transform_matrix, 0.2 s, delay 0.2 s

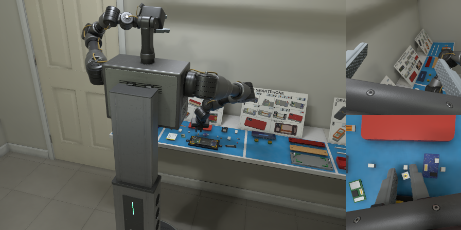R 529 -176 39, 48 14 -87, 27 -96 0, 21. L 406 28 735, 46 -88 -7, -82 -39 -42, 110. Base. Camera -1124 -441 1033, 85 23 -47, 28 -96 3
right matrix: 0.835 0.273 0.478 0.529 0.235 -0.962 0.140 -0.176 0.498 -0.004 -0.867 0.039; gripper: 0.021
left matrix: -0.347 -0.815 0.463 0.406 -0.254 -0.394 -0.884 0.028 0.903 -0.424 -0.070 0.735; gripper: 0.110
base: 0.000 0.000 0.000

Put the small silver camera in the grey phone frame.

right matrix: 0.748 0.356 0.561 0.527 0.284 -0.935 0.214 -0.176 0.600 -0.001 -0.800 0.035
left matrix: -0.347 -0.815 0.463 0.406 -0.253 -0.394 -0.884 0.028 0.903 -0.424 -0.070 0.735
